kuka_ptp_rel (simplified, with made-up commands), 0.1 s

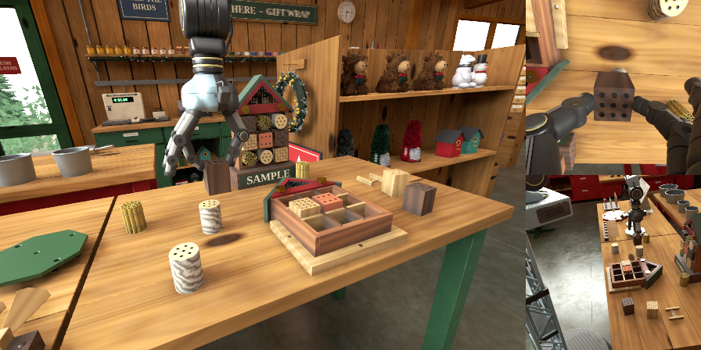R joints -8 59 -8 108 39 14 -92, 663 24 185, 3 3 -100, 52 85 4, 44, tips 0 -35 175, 30 97 175, 0 32 177, -30 99 175. Torso joints 861. Base. Camera 272 388 325, 55 -77 -33, -82 -57 -5

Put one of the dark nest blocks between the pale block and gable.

PTP_REL {A1 3.69, A2 -0.57, A3 2.04, A4 2.60, A5 -0.84, A6 -2.62, A7 -2.06}
GRIP(28.8)
SET_index({index_x 0.0, index_y -1.2, index_z 0.4})
